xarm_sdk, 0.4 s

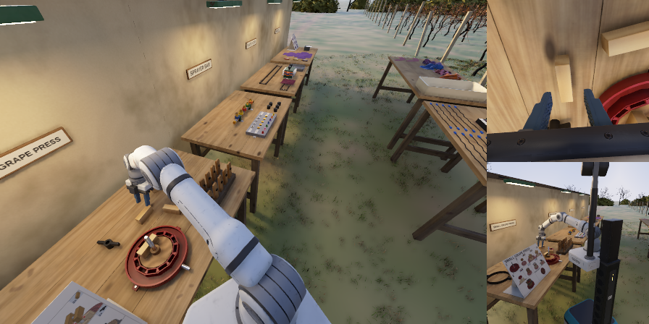R 705 259 104, -18 20 -96, -76 -65 0, 44. Base. Camera -3 108 844, 64 -38 -67, -50 -86 0
arm.set_servo_cartesian([705.3, 259.1, 104.4, 179.9, 15.6, -49.3])
arm.set_gripper_position(342)
base.move(0.0, 0.0, 0.0)

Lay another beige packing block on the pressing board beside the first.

arm.set_servo_cartesian([712.0, 259.6, 86.1, 180.5, 14.7, -49.2])
base.move(0.1, 0.0, 0.0)
